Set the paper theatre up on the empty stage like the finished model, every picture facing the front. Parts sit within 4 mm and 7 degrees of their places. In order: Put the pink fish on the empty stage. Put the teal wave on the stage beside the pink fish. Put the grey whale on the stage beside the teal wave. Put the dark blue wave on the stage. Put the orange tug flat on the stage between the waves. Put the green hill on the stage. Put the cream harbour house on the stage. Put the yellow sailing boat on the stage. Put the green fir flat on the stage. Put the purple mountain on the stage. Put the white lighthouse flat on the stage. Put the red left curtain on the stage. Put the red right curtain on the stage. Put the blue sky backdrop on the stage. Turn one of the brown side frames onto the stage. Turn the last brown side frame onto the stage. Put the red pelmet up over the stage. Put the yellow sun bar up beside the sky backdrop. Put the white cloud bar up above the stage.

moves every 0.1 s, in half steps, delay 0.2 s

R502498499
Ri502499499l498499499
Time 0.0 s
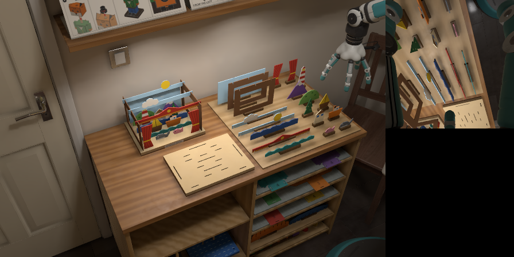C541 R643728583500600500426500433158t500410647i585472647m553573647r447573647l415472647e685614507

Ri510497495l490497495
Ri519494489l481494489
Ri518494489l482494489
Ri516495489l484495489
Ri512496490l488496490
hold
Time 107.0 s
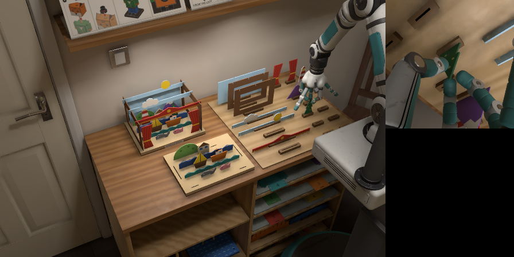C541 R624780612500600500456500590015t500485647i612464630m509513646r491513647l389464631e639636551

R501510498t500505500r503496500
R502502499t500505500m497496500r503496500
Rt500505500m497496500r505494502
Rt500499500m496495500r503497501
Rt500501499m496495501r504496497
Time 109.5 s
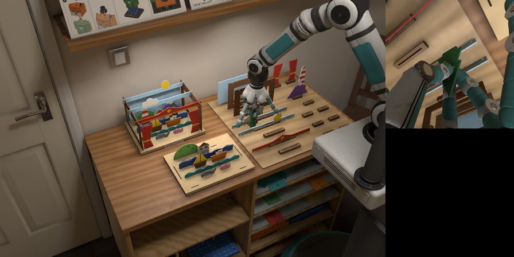C541 R552769574499600502456498590001t500493646i592470644m506507647r494507649l405469643e610633529

R399518443
R404522448
R421528456501500502500
R443534466
R467534480
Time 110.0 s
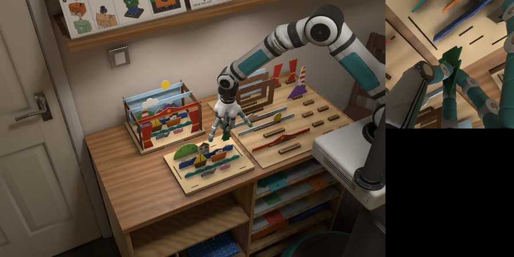C541 R523775559500600503457497590001t500493646i590471645m507508647r494507649l405469643e594643524

R487528491
R499516498
R504504499501500502500
Ri499500500m492493494
hold
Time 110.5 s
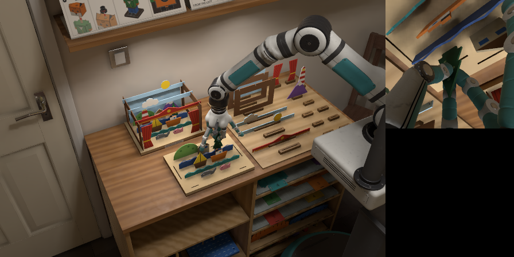C541 R516782555499600503457497590001t500493646i590471645m507508647r494507649l405469643e587651523

hold
Rm494492494r507490493
hold
R504496501
hold
hold
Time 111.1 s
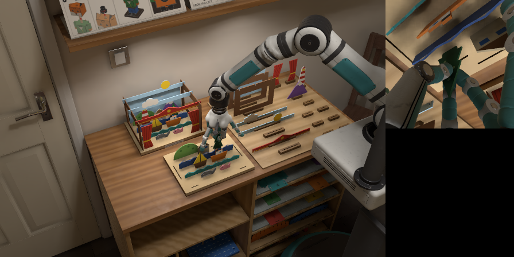C541 R516782555499600504457496590001t500493646i589471645m507507647r494507649l405469643e587650523

R502498499
Rm492493494
R502500499
R502504501
R505508503
R502508501501498498500
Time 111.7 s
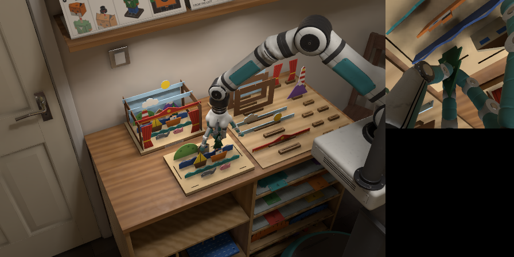C541 R517783555499600504457496590001t500493646i589471645m506508647r494507649l405469643e587651523

R501506498503496495500t500508496m494492495
R501506496503496497500
R501508496
R501508498m493492494r508489492
hold
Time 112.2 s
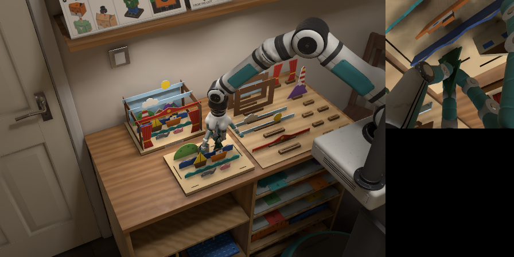C541 R517785555501600505454496589001t500493647i589471645m506508647r494507649l405469643e585653523

Rr507490493
hold
hold
hold
Rt500504498m496496497r504494497l497499498
Rt500501500m500499500r500499500l499500500
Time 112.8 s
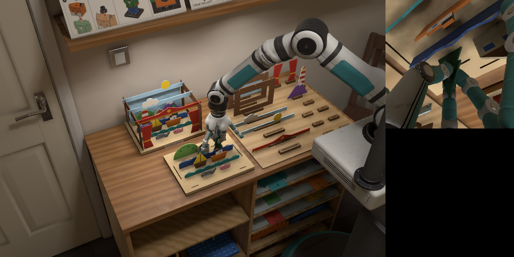C541 R516786555501600505454496589001t500493647i589471645m506507647r494507649l405469643e585653523

Rt500499500m500501500r500501499
Rm501501500r500501499
Rt500499499r499501499
Rm501501499l501500500
Rt500495499i504499498m502503499r497504499l497499498
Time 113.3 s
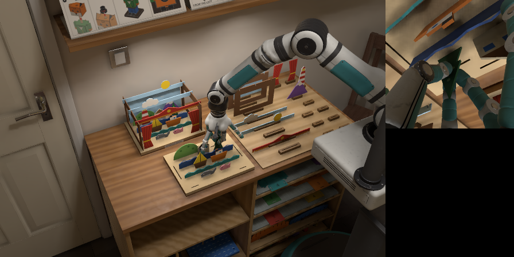C541 R516786555501600505454496589005t500491647i589471645m507509648r493509649l405469643e585653523

Rt500491500i513496493m504506500r497506499l490496493
Ri513496492m503506500r497506499l486495490
Ri513496492m502503500r498504499l488496490
Ri512496491l491497492
Rl496499497
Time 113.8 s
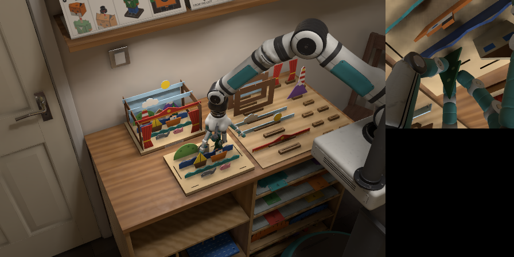C541 R516786555501600505454496589018t500483646i600467639m510514647r490514647l395466636e585653523

R504488499i508498494l494498495
R504470499l496499496
R504448501l497499497
R504430501l497499497
R517422510
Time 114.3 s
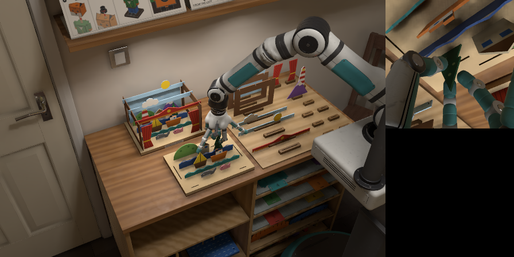C541 R517782555501600505454496589020t500482647i612464630m511514647r489515647l390464632e586652523

R540422530
R564430551
R585450567
R596470577
R599486580498502499500
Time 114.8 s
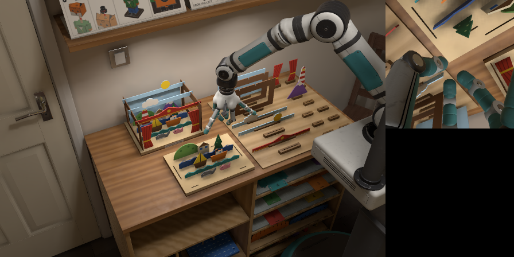C541 R527763564500600505454496589020t500482647i612464630m511514647r489515647l388464630e597639522

R602496581
R600502584
R600502584500500500500
R600500582498500501500
R598496583
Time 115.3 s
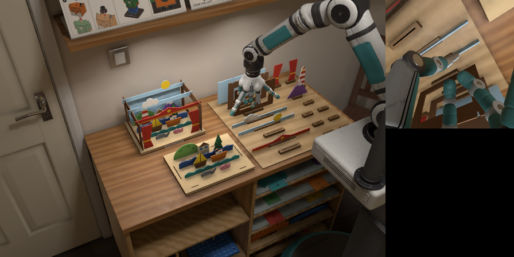C541 R554761587501600504455497589020t500482647i612464630m511514647r489515647l388464630e611633530

R600494582499502498500
R600492582499502498500
R600494582
R600500584498500501500
R597506585
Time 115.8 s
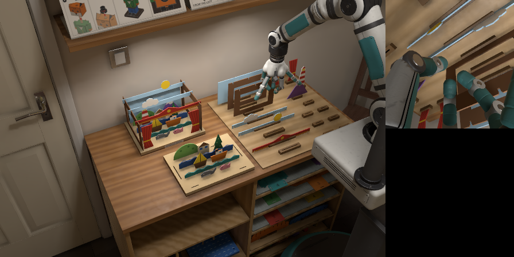C541 R582760610500600502456499590020t500482647i612464630m511514647r489515647l388464630e623633540

R593516586500502500500
R587528588
R576538585
R562544572500500500500
R547540555
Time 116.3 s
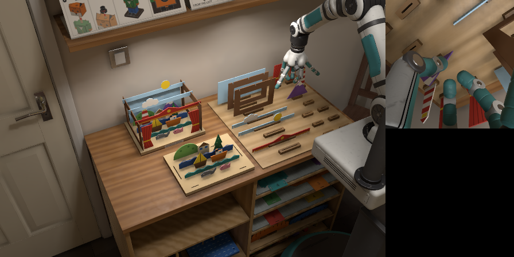C541 R607765634500600500456500590020t500482647i612464630m511514647r489515647l388464630e632640554

R531532537
R517520522
R507508509
hold
hold
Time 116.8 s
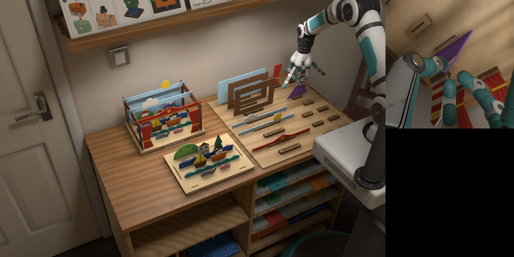C541 R617774646500600500456500590020t500482647i612464630m511514647r489515647l388464630e636652565

hold
hold
R499498498
hold
R499498498
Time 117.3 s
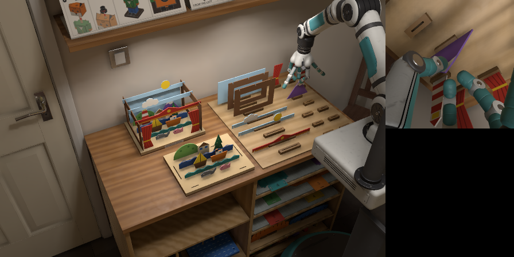C541 R617774646500600500456500590020t500482647i612464630m511514647r489515647l388464630e636652565

hold
hold
R501516498t500501500m499499500r501499500l499500499
R503532497t500505500m497496500r503496500
R502534499
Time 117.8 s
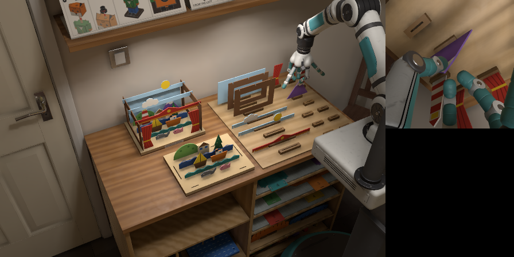C541 R616774646500600500456500590020t500482647i612464630m511514647r489515647l388464630e636652565

R502526499t500505500m496496500r503496500
R501514498t500505500m496496500r503496500
Rt500505500m496496500r503496500
Rt500505500m496495500r503495500
Rt500505500m495494502r504495501
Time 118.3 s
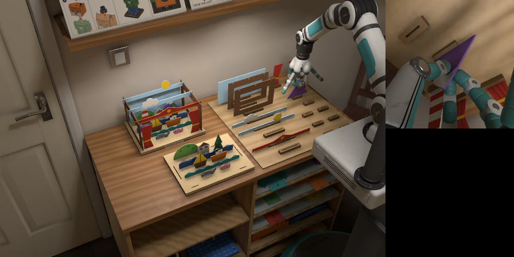C541 R617782646500600500456500590008t500489647i612464630m507510647r493510647l389464631e635656568

Rt500500499m496495501r505494501
Rt500504497i499500500m496495495r504496497
R502492499t500508495i497501503m494492491r506494493l501500500
R502480499t500512493i494502505m492492489r507493490l504501503
R501464498i494502505m493492491r507493492l506502505
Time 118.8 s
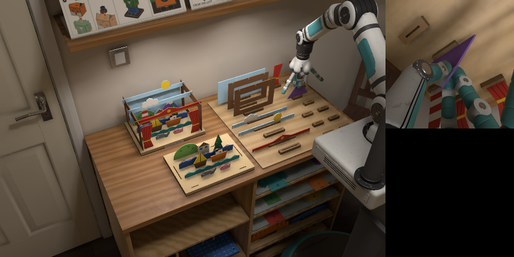C541 R617782646500600500456500590002t500490647i612464630m506506651r493506649l390464631e635656568

R498452494t500508495i494502505l505502504
R484440480i494502505m493490493r507491494l503501502
R466434462t500507496i494502504l502500501
R444442441i494502504
R424456424i493502504l498499499
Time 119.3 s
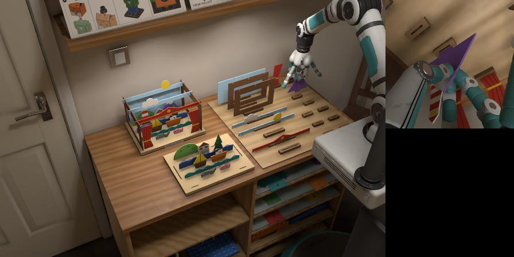C541 R614770643500600500456500590001t500493645i604467637m506508648r494508647l401468640e635649563

R414470416i493502504
R410482415
R408494418i493502504l499500499
R409498420
R407502420
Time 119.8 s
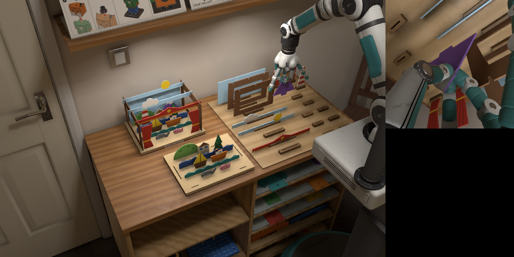C541 R591761622500600500456500590001t500493645i594469642m506508648r494508647l401467640e628637549

R406504423501500502500i497501501m492491493r508491493l503501502
R404504423
R404504423501500502500
R404506425
R404506425501500502500
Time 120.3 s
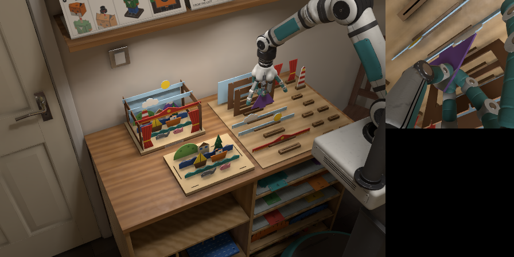C541 R564762600500600501456499590001t500493645i589471645m506508648r494508647l403468642e617635539

R406506425
R406508425501500502500
R404510425
R404514425502500501500
R407520427
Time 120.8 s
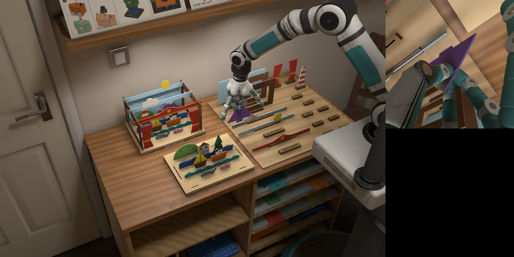C541 R539764582500600502457498590001t500493645i589471645m506508648r494508647l404469642e604639532

R414526431
R430534445m493492494
R449540458
R473540477
R491532490
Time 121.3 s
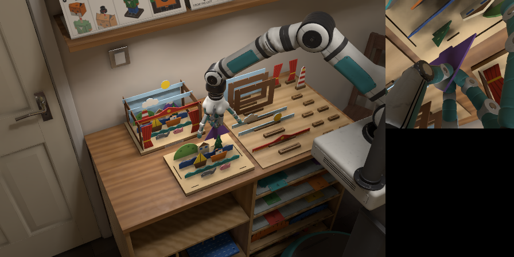C541 R513773562500600503457497590001t500493645i589471645m506508648r494508647l404469642e589649525

R499516498
hold
R502498499501500502500
hold
hold
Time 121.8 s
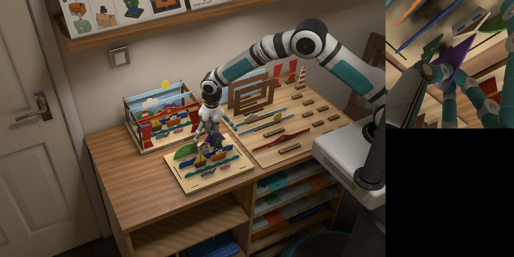C541 R510779560499600503457497590001t500493645i589471645m506508648r494508647l404469642e585654525

hold
Rr509491493
R504496501
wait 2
R504498499
hold
Rt501508496m493493495
R504500499
R504504501
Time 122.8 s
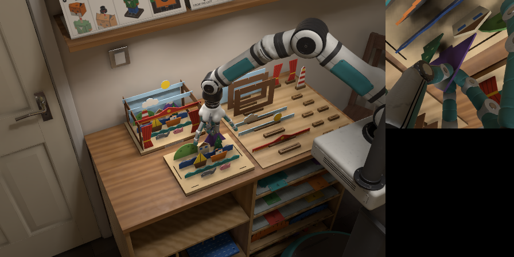C541 R510779560499600503457496590001t500493645i589471645m506508648r494508647l404469642e585654525

R504508501
R502508499t501507495m492492494r509490492
R501508498502502499500
R501508496503502497500
R501508496t501507496m492490493
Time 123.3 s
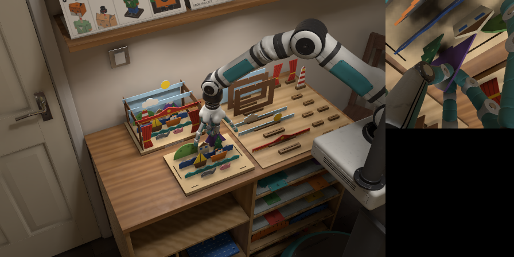C541 R510781560499600503457496590002t500494646i589471645m506508648r494508647l404469642e585655525

R502508499
hold
R504498499
hold
hold
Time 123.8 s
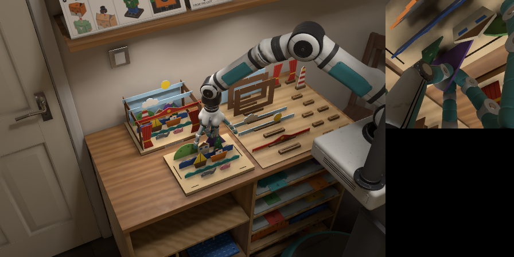C541 R510783560500600505457496590001t500493645i589471645m506508648r494508647l404469642e583656525

Rt501506497m493493495r507493495
Rt500502499m498498498r502497498
Rt500499500m500501500r500501500
hold
Rt500499500m501500500r500500499
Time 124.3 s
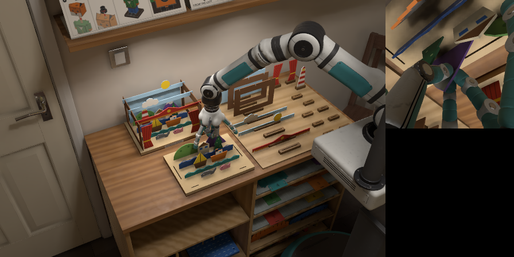C541 R510783560500600505457496590002t500493646i589471645m506508648r494508647l404469642e583656525

Rt500499500m500500499r499501500
Rt500497499m501502499r498502499
Rt500492500i508497496m503506499r497505500l495498496
Rt500491500i513496492m504506499r497505499l491497493
R502498499t500493501i513496492m503504499l490497493
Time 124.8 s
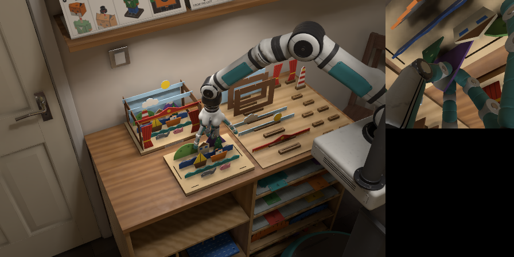C541 R510783560500600505457496590006t500491646i589471645m508509648r493510647l404469642e583656525

Rt500497501i513496491l488496491
Ri510497493m500501500l491497493
R504494499l494498495
R504478499i505498496
R502460499i505498496
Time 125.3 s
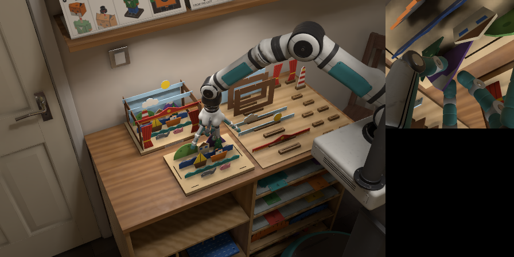C541 R510783560500600505457496590020t500482646i604466636m511514647r490514646l392465633e583657525

R507444504
R516436512l498500498
R536436531
R554440553
R571448569l497499497
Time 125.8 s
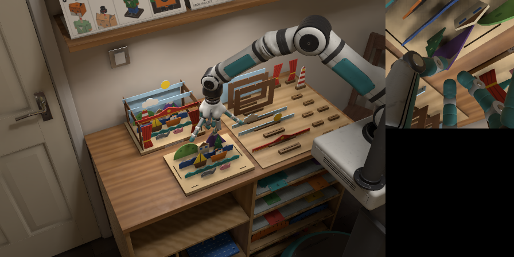C541 R511772561500600505457496590020t500482647i613463629m511515647r490515646l389464631e588650524

R582458577
R587466581
R590472583
R590482583l498499498
R592490582
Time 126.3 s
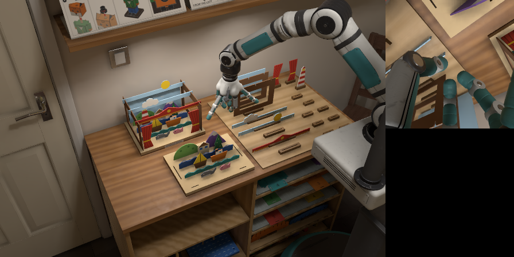C541 R531759580500600505457496590020t500482647i613463629m511515647r490515646l388464630e601639529

R592490582
R592486582498500499500l500500499
R592486582
R590488585498500501500
R592494582498500501500l497499497
